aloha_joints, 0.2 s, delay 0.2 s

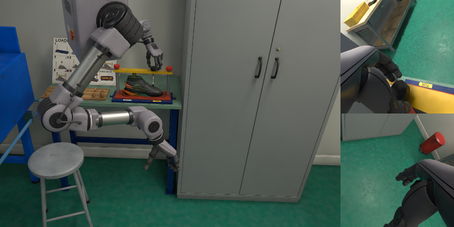R joints -50 6 130 0 -60 0, 143 -299 883, -28 -9 -96, 96 6 -29, 96, tips 15 -12 123, 26 105 124, 5 106 125, -16 106 122, -40 102 103. L joints 3 48 98 82 -83 -65, 421 415 988, 0 0 -100, -31 95 0, 48, tips 15 -15 124, 23 -77 125, 5 -78 125, -11 -40 64, -27 -38 58. Torso joints 599. Base. Camera -258 -1154 1691, 39 76 -51, 90 -43 4
[0.055, 0.830, 1.713, 1.423, -1.448, -1.142, 0.50, 0.015, -0.015, 0.124, 0.023, -0.077, 0.125, 0.005, -0.078, 0.125, -0.011, -0.040, 0.064, -0.027, -0.038, 0.058, -0.879, 0.106, 2.275, 0.000, -1.040, 0.000, 1.00, 0.015, -0.012, 0.123, 0.026, 0.105, 0.124, 0.005, 0.106, 0.125, -0.016, 0.106, 0.122, -0.040, 0.102, 0.103, 0.599, 0.000, 0.000, 0.000]

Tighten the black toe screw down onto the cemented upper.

[0.054, 0.844, 1.726, 1.435, -1.447, -1.130, 0.48, 0.015, -0.017, 0.125, 0.023, -0.077, 0.125, 0.005, -0.077, 0.125, -0.011, -0.041, 0.066, -0.027, -0.038, 0.059, -0.879, 0.106, 2.274, 0.000, -1.040, 0.000, 1.00, 0.015, -0.012, 0.123, 0.026, 0.105, 0.124, 0.005, 0.106, 0.125, -0.016, 0.106, 0.122, -0.040, 0.102, 0.103, 0.599, 0.000, 0.000, 0.000]
